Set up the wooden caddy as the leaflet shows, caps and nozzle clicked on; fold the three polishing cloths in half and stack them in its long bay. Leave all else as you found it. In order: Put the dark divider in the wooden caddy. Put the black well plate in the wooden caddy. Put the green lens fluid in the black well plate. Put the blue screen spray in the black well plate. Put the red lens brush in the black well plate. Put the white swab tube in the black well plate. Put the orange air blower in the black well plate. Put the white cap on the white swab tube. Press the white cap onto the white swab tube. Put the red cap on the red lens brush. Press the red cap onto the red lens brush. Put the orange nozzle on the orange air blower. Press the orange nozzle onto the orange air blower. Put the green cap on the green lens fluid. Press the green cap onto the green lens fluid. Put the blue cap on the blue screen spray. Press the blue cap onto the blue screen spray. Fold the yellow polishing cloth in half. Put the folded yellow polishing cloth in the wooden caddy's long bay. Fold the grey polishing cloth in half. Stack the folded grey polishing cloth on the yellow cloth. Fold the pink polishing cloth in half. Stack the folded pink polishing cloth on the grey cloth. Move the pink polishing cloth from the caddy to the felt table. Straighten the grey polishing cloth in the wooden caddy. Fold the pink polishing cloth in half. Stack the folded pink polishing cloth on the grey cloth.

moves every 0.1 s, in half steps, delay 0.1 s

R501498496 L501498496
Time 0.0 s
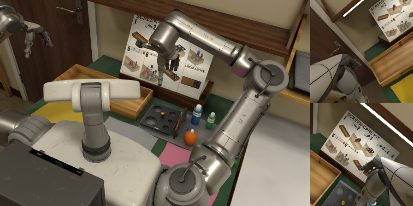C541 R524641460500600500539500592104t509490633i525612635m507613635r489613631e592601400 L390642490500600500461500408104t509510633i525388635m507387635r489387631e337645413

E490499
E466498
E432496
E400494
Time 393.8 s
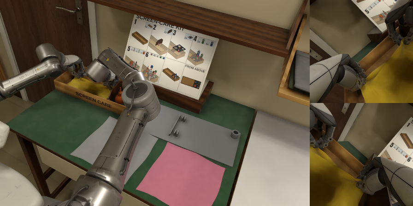C541 R464690497507598516528483594000t518546633i526562635m507562635r489547560e503624395 L420690516507598516447517417000t518453632i525439635m506442634r489454561e338677436

Rt498486501i500508500m500508500r500499508 Lt497515502i500491500m500488502r500500507
Rt497486502i500508501m500508502r500499506 Lt497514503i501491501r500501506
Rt499492501i500504501m500504501r500499504 Lr500501504
Rt500497500 Lt500503500i500499500
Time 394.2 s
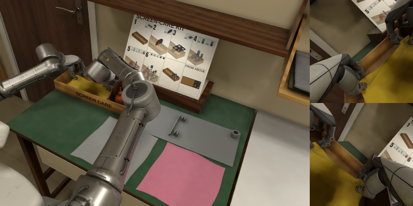C541 R464690497507598516528483594021t516533634i525570635m507570635r489544569e503624395 L420690516507598516448517417020t516467634i526431635m506430635r489456569e338677436

hold
R501500496
hold
L499500498
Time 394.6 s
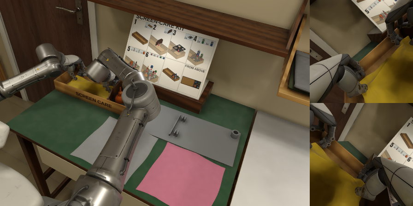C541 R464690497507598516528483594023t515531634i526570636m507570636r489543571e503624395 L420690516507598516448517417022t515469634i525431635m506430635r489457571e338677436

L499500496
R499500496
L501498496
R501500496
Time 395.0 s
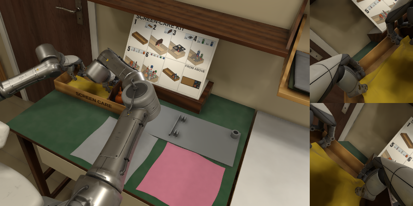C541 R464691497507598516528483594023t515531634i526570636m507570636r489543571e503624395 L420691516507598516448517417022t515469634i525431635m506430635r489457571e338678436

L501500497
hold
hold
R501496497 L501494496
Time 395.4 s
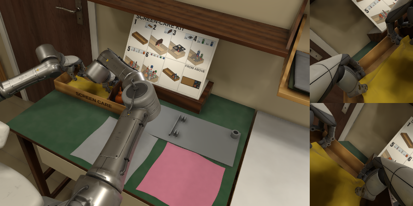C541 R464691496507598516528483594023t515531634i526570636m507570636r489543571e503624395 L420691516507598516448517417022t515469634i525431635m506430635r489457571e338678436

R501490497 L501488496498500501500
R501482497498500501500 L501482497
R501476497 L502476499498500501500
R499472498496500501500 L502472499498500501500
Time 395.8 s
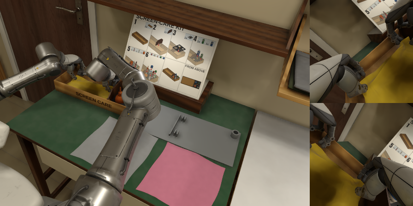C541 R464688496507599515529484594023t515531634i526570636m507570636r489543571e503623395 L420688516507599515447516416022t515469634i525431635m506430635r489457571e338676437

R499470498 L501468497496500501500
R499470496497500503500 L501468496496500501500
R497470492495500504500 L501470491495500504500
R496472489492500503500 L500472489493500505500
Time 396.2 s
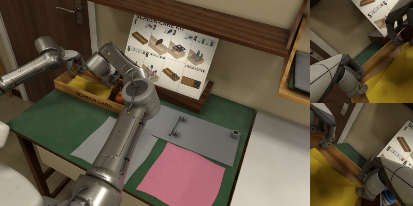C541 R463682496505599512529487595023t515531634i526570636m507570636r489543571e503620394 L420682515505599512447513416022t515469634i525431635m506430635r489457571e340672438

R496476489492500503500 L500476487492500503500
R494482489493500505500 L500480487494500502500
R495486491 L500486489494500502500
R497490492496500501500 L501490491
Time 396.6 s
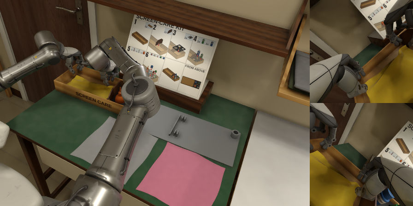C541 R462679494503600507529492595023t515531634i526570636m507570636r489543571e503619394 L420679513504600507447508416022t515469634i525431635m506430635r489457571e341669440

L501492496
hold
hold
hold
R501502497t500503500i500496500m500496500 L501502496t500498500i500502500m500503500
